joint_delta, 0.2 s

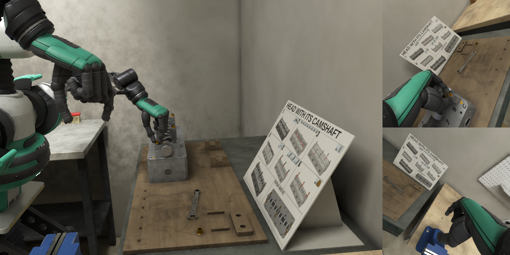R joints 110 88 -45 121 -81 106 -147, 347 -346 1216, 0 0 -100, 100 1 0, 30, tips 15 16 125, 15 78 126, 6 44 74, -10 40 66, -22 39 59. L joints 140 76 -121 134 84 -56 32, 434 177 1010, 4 -1 -100, -87 50 -4, 0, tips 16 -36 124, 16 -59 125, 7 -44 66, -10 -41 58, -21 -40 52. Torso joints 223. Base. Camera 492 -945 1341, 5 97 -26, 100 -6 -5

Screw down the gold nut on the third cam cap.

R500500499499499499499501t500500500m500500500r500500500l500500500 L451503529415728539102499t500488495i502511496m500500498r500500500l500499499 B500500500
